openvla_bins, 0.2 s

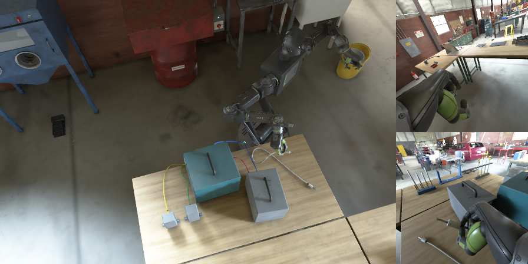R 544 131 1959, 55 71 44, -61 70 -37, 0, tips 17 36 106, 19 53 108, 7 45 62, -10 43 56, -22 42 51. L 1070 -430 2154, 14 81 57, -87 -17 46, 15, tips 17 -26 107, 17 -68 108, 6 -43 75, -10 -40 67, -21 -39 59. Base. Camera 2040, -6 -50 -86

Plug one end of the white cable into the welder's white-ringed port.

127 126 128 128 128 127 1 128 127 129 128 129 129 128 128 128 128 128 128 128 128 128 128 128 128 128 128 128 40 128 128 128 128 128 128 128 128 128 128 128 128 128 128 128 128 128 128
